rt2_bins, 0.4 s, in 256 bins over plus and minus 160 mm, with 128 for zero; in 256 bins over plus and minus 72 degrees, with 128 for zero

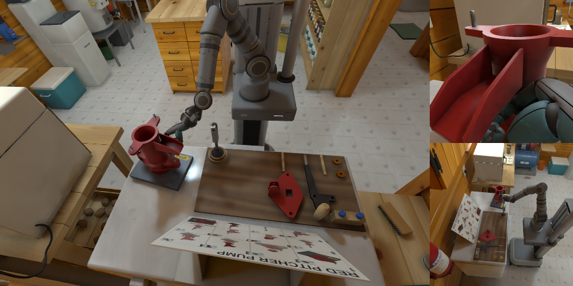R 466 -291 137, 73 0 -69, -2 -100 -2, 5, tips 14 27 104, 13 50 105, 6 37 54. Base. Camera 880 -30 722, -61 -15 -78, -13 99 -9

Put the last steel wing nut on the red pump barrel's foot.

0 130 127 118 128 128 128 255 128 128 128 128 128 128 128 128 128 128 128 128
